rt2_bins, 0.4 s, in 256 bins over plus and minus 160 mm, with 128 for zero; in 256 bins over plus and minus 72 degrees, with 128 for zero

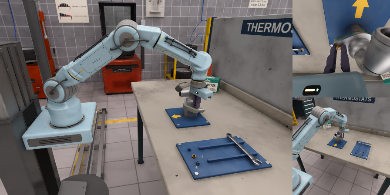R 678 -138 97, 1 1 -100, -26 97 1, 12. Base. Camera 312 -816 440, 17 90 -39, 98 -19 0

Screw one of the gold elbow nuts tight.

0 131 127 128 128 128 43 255 128 128 128
